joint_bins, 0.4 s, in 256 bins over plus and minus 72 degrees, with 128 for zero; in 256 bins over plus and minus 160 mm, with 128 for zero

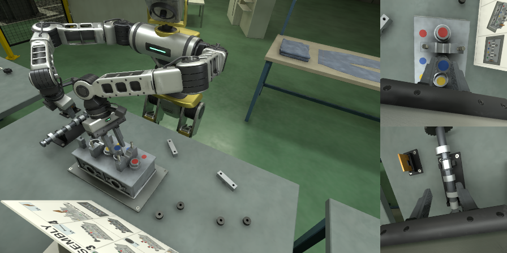R joints 92 45 -98 98 -86 103 -126, 411 -253 120, -26 -23 -94, 0 97 -24, 49. L joints 104 10 -107 81 -85 95 148, 480 75 163, 7 34 -94, 98 -18 0, 28. Torso joints 414. Base. Camera 788 447 681, -68 -27 -68, -44 89 9

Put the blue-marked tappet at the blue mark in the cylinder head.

128 128 128 128 128 128 128 114 127 128 127 128 127 127 129 0 128 128 128 128
